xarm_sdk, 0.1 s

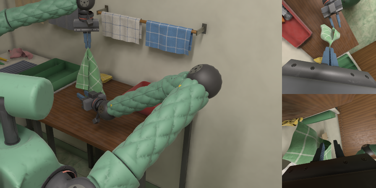R 621 272 149, 26 97 -4, -97 26 0, 30. L 698 289 369, 0 0 -100, -64 77 0, 2. Camera -357 -710 903, 73 48 -48, 56 -83 2
right.set_servo_cartesian([620.9, 272.2, 148.6, 173.0, 87.8, -111.9])
right.set_gripper_position(232)
left.set_servo_cartesian([697.8, 289.3, 369.4, 180.0, 0.3, -140.0])
left.set_gripper_position(17)

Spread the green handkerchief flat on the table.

right.set_servo_cartesian([619.9, 271.5, 147.2, 182.6, 87.9, -99.4])
left.set_servo_cartesian([698.1, 289.1, 369.4, 180.0, 0.3, -140.1])
left.set_gripper_position(24)
